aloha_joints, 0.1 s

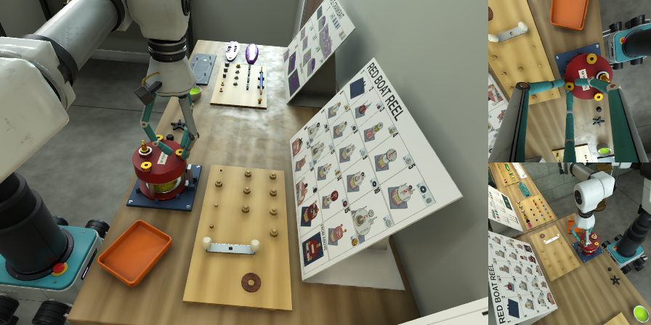R joints 99 28 -82 117 96 -97 -46, 513 -5 120, 0 0 -100, -72 70 0, 25, tips 0 -19 200, 17 9 199, -16 10 200. Torso joints 261. Base. Camera 662 -470 530, -2 73 -68, 99 8 6
[1.730, 0.487, -1.437, 2.048, 1.671, -1.694, -0.799, 0.15, 0.000, -0.019, 0.200, 0.017, 0.009, 0.199, -0.016, 0.010, 0.200, 0.261, 0.000, 0.000, 0.000]

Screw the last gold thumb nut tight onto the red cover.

[1.706, 0.484, -1.413, 2.050, 1.658, -1.715, -1.459, 0.14, 0.000, -0.018, 0.200, 0.017, 0.009, 0.200, -0.016, 0.010, 0.200, 0.261, 0.000, 0.000, 0.000]
